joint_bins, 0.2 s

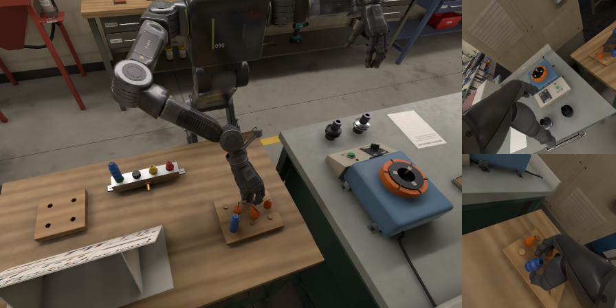R joints 88 28 -113 89 -128 42 -117, 550 -78 897, 0 0 -100, 94 35 0, 36, tips 15 21 124, 24 72 125, 6 73 126, -10 40 66, -21 40 59. L joints 103 86 -62 127 91 -94 41, 335 351 1223, 0 0 -100, -100 0 0, 96, tips 15 12 123, 21 -106 124, 4 -106 125, -13 -107 122, -28 -104 102. Torso joints 360. Base. Camera 917 -317 1640, -57 25 -78, 33 94 6

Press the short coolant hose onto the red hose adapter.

126 127 128 127 126 127 129 96 128 128 128 128 128 128 128 128 128 128 128 128 128 128 128 128 128 128 128 128 128 128 255 128 128 128 128 128 128 128 128 128 128 128 128 128 128 128 128 128 128 128
